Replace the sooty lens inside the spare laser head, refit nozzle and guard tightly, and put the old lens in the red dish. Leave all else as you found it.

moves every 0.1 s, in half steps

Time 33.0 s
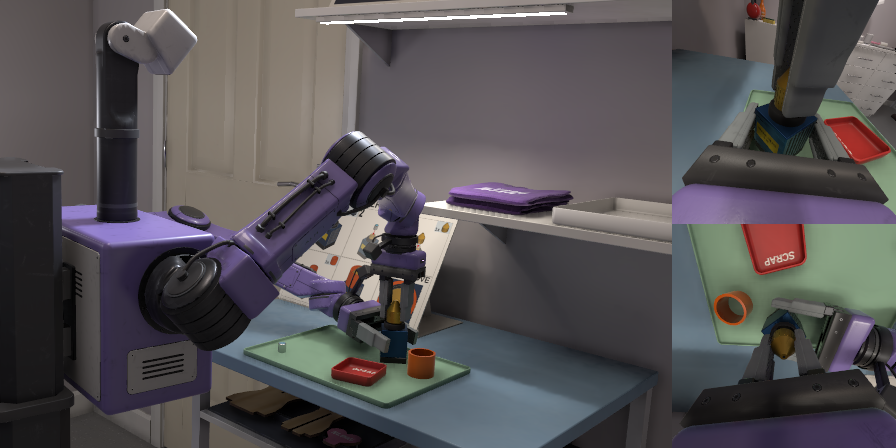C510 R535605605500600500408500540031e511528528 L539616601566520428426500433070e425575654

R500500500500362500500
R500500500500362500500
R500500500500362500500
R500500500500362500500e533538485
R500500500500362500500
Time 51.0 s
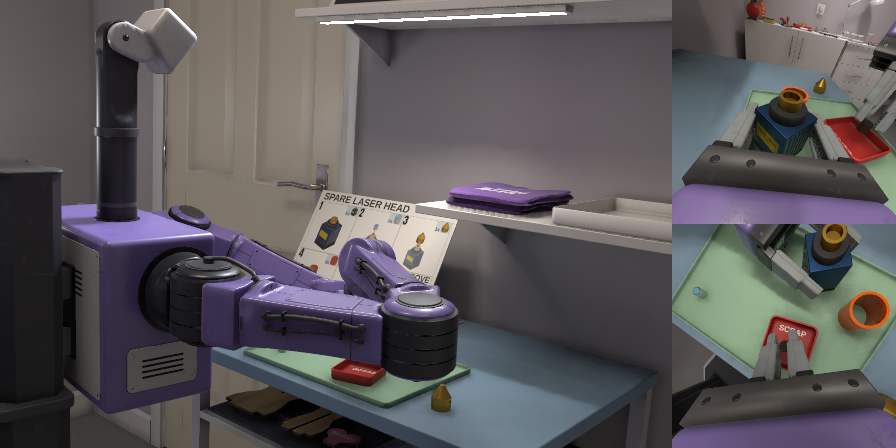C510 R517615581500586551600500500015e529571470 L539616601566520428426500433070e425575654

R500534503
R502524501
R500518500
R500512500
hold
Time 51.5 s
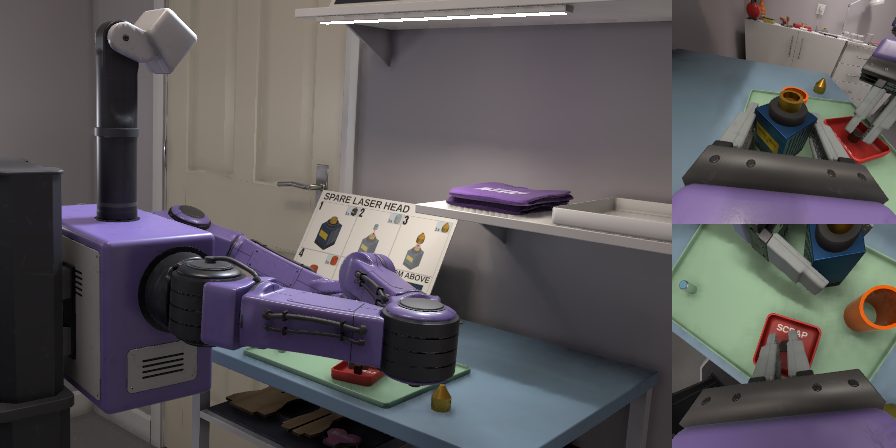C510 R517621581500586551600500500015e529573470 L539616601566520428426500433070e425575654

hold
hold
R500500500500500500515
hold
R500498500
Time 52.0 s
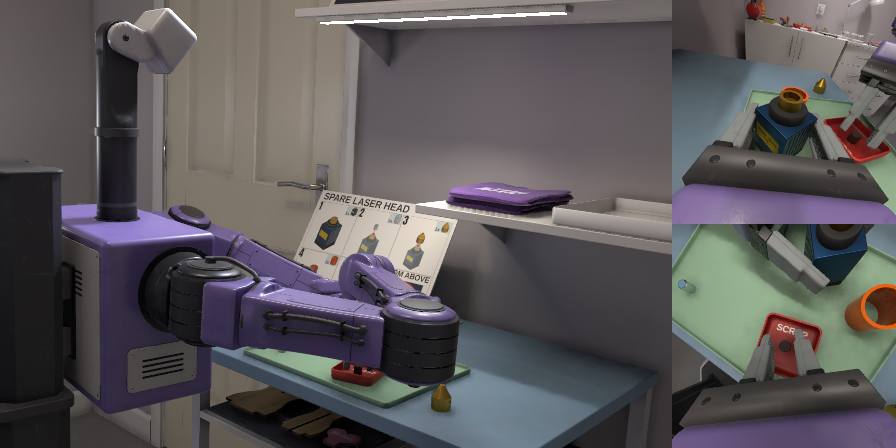C510 R517621581499586551600500500030e529573470 L539616601566520428426500433070e425575654

hold
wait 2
R500494500
R498476503
R490454507
R467444528503496500500
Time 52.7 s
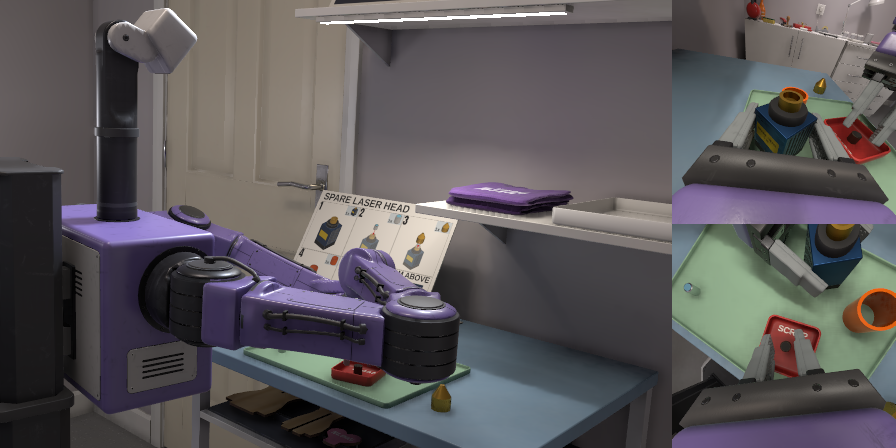C510 R517618582500586552600500500030e529572470 L539616601566520428426500433070e425575654

R441446548504494501500
R418458566506492499500e525488582
R404468579507492500500
R398480584507490500500
R394490586507490500500
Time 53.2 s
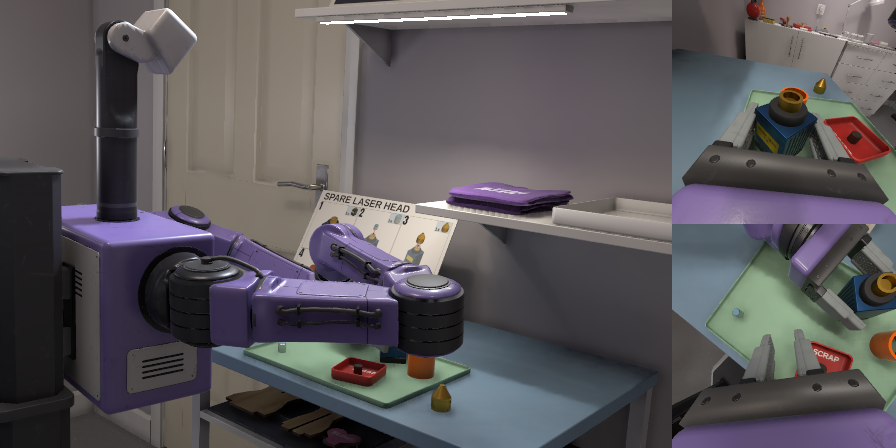C510 R502609595497584554600500505030e533568486 L539616601566520428426500433070e425575654

R394502586507490500500e506494622
R396512583507492500500e497504624
R415526567507494500500
R435536549506494502500
R463532528
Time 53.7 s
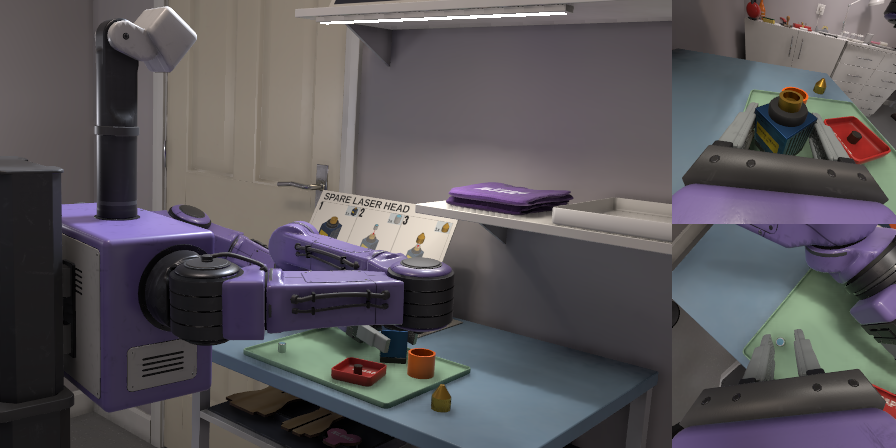C510 R483612610494582557599500511030e533568509 L539616601566520428426500433070e425575654

hold
hold
hold
hold
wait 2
R503516500
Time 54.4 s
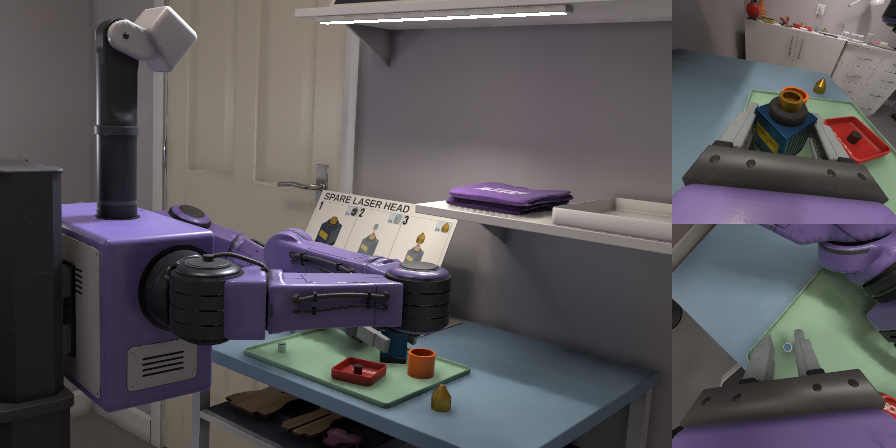C510 R481614612493581558599500512030e533570511 L539616601566520428426500433070e425575654

R503532500501502498500
R504540498
R501538498
R501526498500500500500
hold
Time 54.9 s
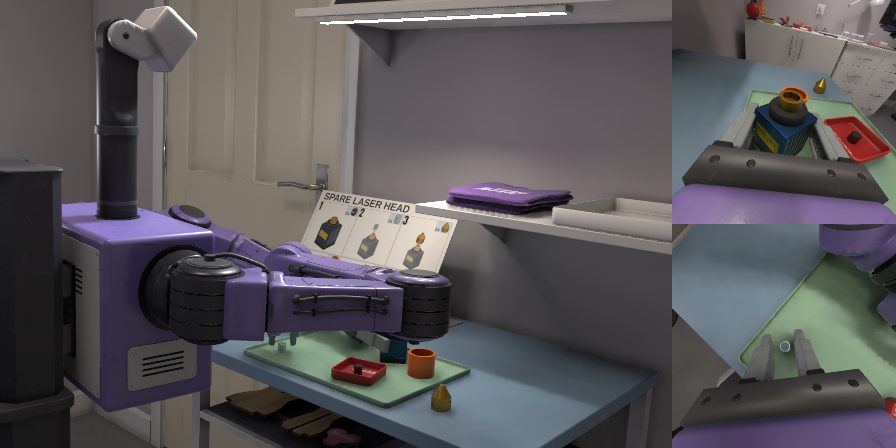C510 R481621611494581559599500511030e533573511 L539616601566520428426500433070e425575654

hold
hold
hold
R500500500500500500482
hold
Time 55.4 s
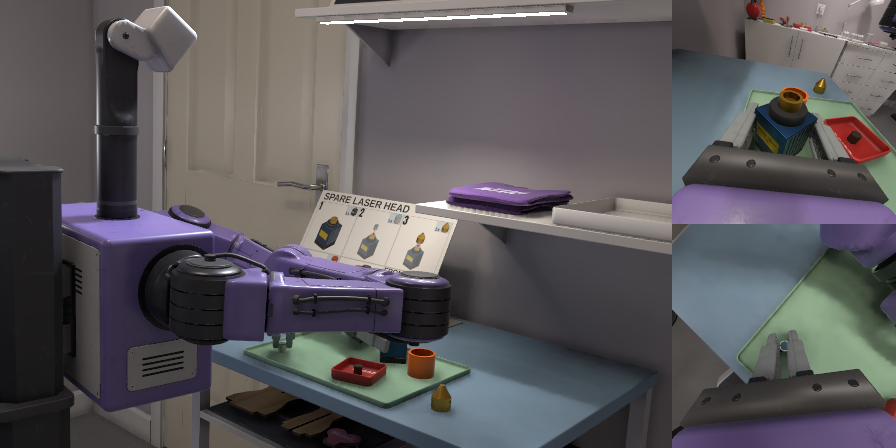C510 R481622611494581558599500511015e533573511 L539616601566520428426500433070e425575654

hold
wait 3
R504464501500504500500e501486498
R516430499500508500500e501466496 Le500496500
R541404498500516500500e502452484
R568400495500522500500
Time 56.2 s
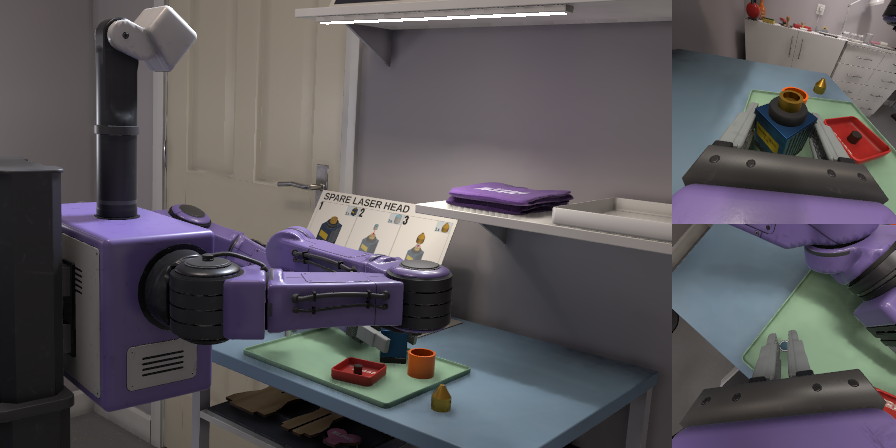C510 R485611611497581559600500506015e533569510 L539616601566520428426500433070e425575654

R595408495500526500500
R612420492500528500500
R626436490500530500500e501474451
R633448490500530500500e500484456
R639460489500530500500e500496458
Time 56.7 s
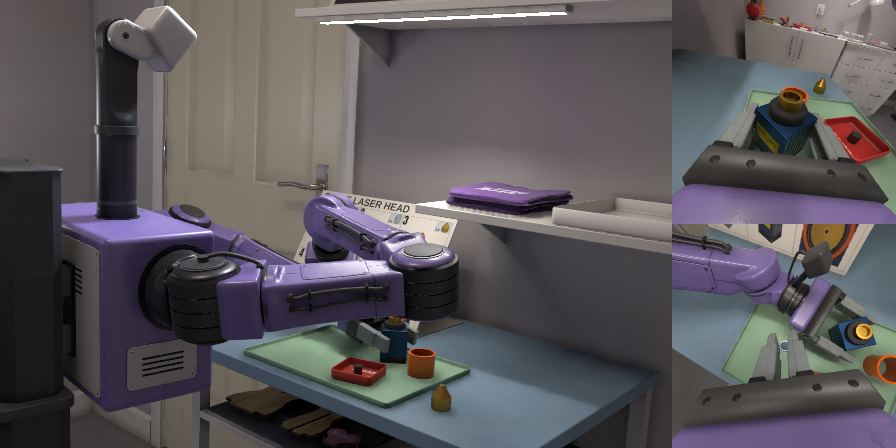C510 R508597609508581558599500486015e534562500 L539616601566520428426500433070e425575654

R639470489500530500500e500500466
R637484488501528498500
R630500488501526498500
R599520490498520499500
R563532494498514499500
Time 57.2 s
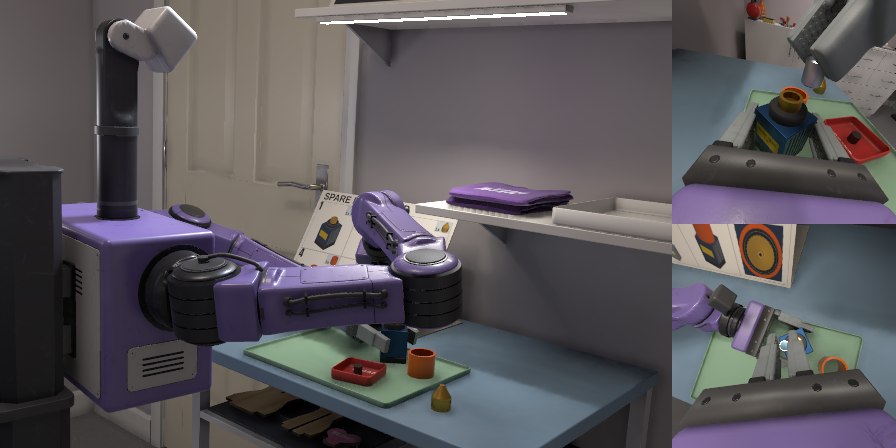C510 R533596607518581556595500469015e534562494 L539616601566520428426500433070e425575654

R531530498
hold
hold
hold
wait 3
R498500499502500501500
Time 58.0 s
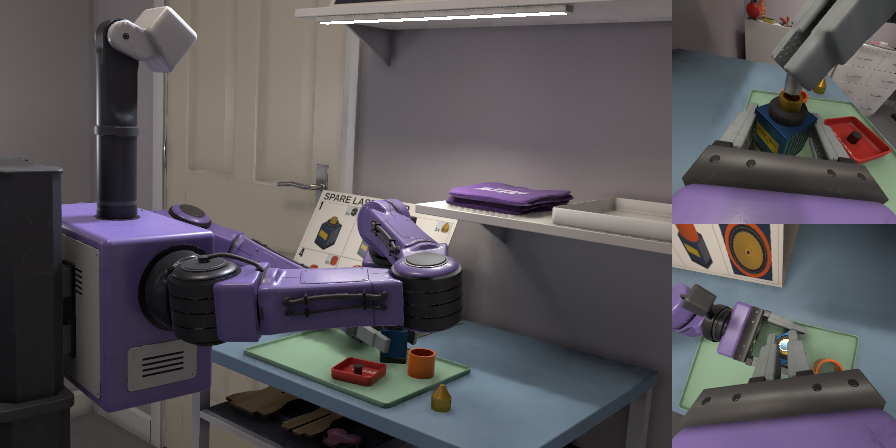C510 R536599607520581555594499467015e534563494 L539616601566520428426500433070e425575654

R498502499
R498506499
R498508499
R500510500
R500508500
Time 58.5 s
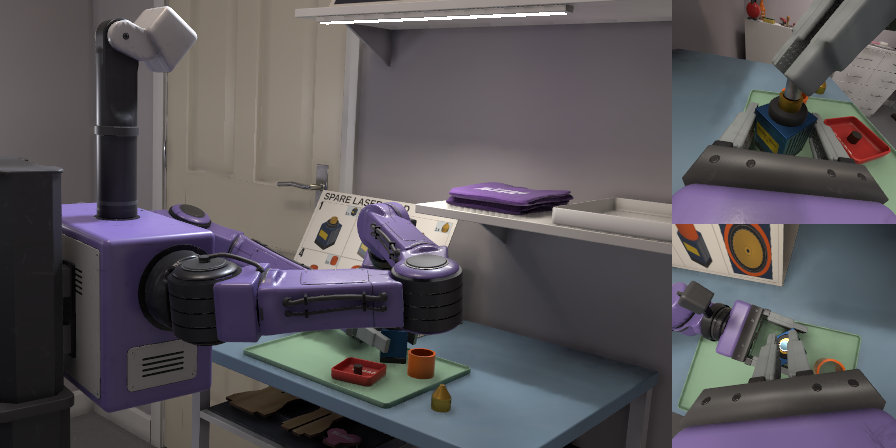C510 R536600607520581556594500467015e534564493 L539616601566520428426500433070e425575654

R500508500
R500508500
R500508500
R500506500
hold
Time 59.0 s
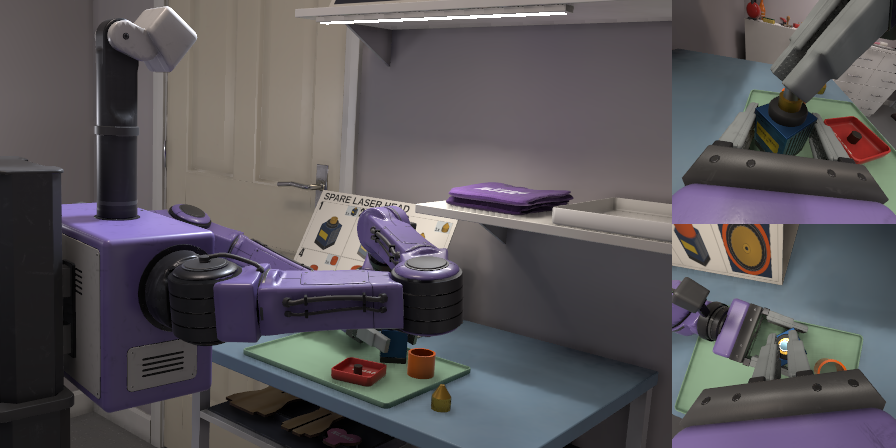C510 R536602607520581556594500467015e534565493 L539616601566520428426500433070e425575654

hold
R498502499
hold
hold
R500500500
R500500500500500500529
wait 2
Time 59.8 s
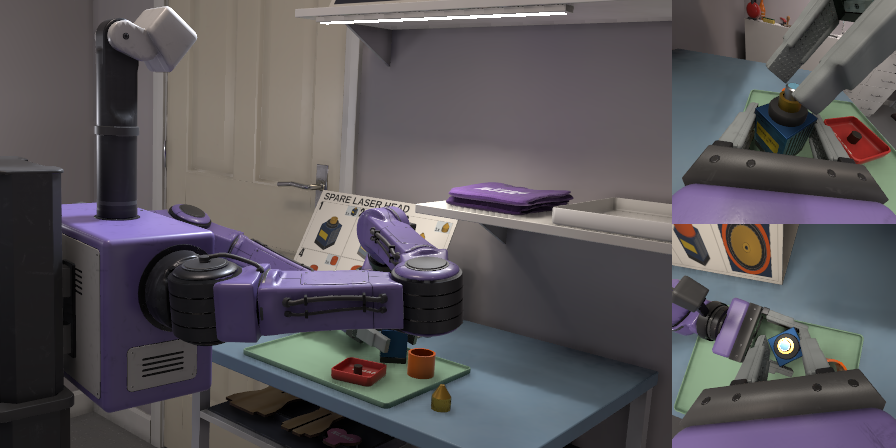C510 R536602607520581556594500466044e534565493 L539616601566520428426500433070e425575654

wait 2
R500498500
R500486497499502502500
R502466494e500492497
R508458471494508508500e498486486
R517464438487520518500e495480469
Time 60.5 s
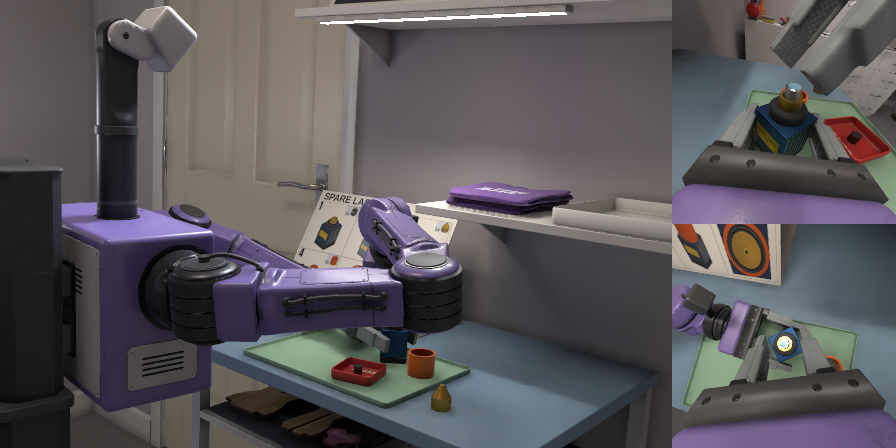C510 R536597605519582554593502464044e534563493 L539616601566520428426500433070e425575654

R526480405480532528500e492478450
R532496380474540533500e488480437
R534512367470546535500e486486433
R536522361468548534500e485494432
R535530360467550533500
